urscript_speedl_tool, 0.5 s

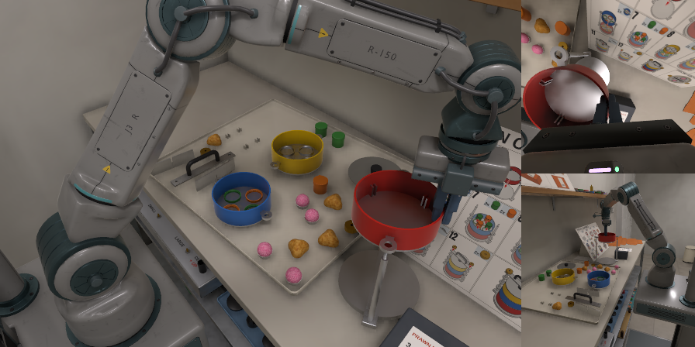R 254 447 420, 1 100 -1, 92 -1 -38, 3. Base. Camera 668, -3 64 77, 100 5 0

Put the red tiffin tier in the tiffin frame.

speedl(in_tool([0.000, -0.001, 0.047, 0.02, 0.02, 0.00]), a=5)
rq_move(255)
set_base([0.000, 0.000, 0.000])
